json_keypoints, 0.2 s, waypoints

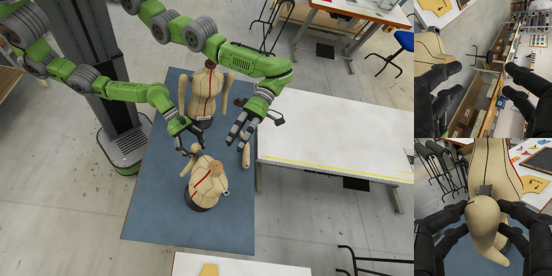R 667 77 336, 91 7 -42, 4 -100 -8, 32, tips 19 -24 145, 18 24 146, -18 27 146, -18 -27 147. L 776 116 531, 31 -85 -43, 9 -43 90, 55, tips 19 36 146, 18 -36 146, -18 -36 147, -18 36 146. Base. Camera 882 -179 1049, -29 40 -87, 62 77 15
{"right": {"points": [558.3, 68.0, 386.6, 665.7, 102.7, 338.3, 668.1, 50.8, 334.3], "thumb": [18.9, -23.9, 145.3], "index": [18.4, 24.2, 145.7], "middle": [-18.4, 27.3, 146.4], "ring": [-18.4, -27.4, 146.5]}, "left": {"points": [738.3, 217.1, 582.8, 778.9, 99.5, 564.4, 772.2, 131.8, 496.9], "thumb": [18.8, 35.5, 146.5], "index": [18.4, -35.6, 146.4], "middle": [-18.4, -35.8, 146.6], "ring": [-18.4, 36.1, 146.3]}, "base": [0.0, 0.0, 0.000]}

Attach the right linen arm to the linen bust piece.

{"right": {"points": [557.9, 68.5, 384.3, 665.1, 114.3, 336.9, 668.4, 38.7, 332.1], "thumb": [18.9, -36.5, 146.3], "index": [18.4, 36.8, 146.5], "middle": [-18.4, 37.3, 146.0], "ring": [-18.4, -37.2, 146.2]}, "left": {"points": [738.5, 217.0, 582.4, 779.2, 99.2, 564.7, 772.3, 131.3, 496.7], "index": [18.4, -35.9, 146.4], "middle": [-18.4, -36.3, 146.0], "ring": [-18.4, 36.9, 146.2]}, "base": [0.3, -0.2, 0.000]}
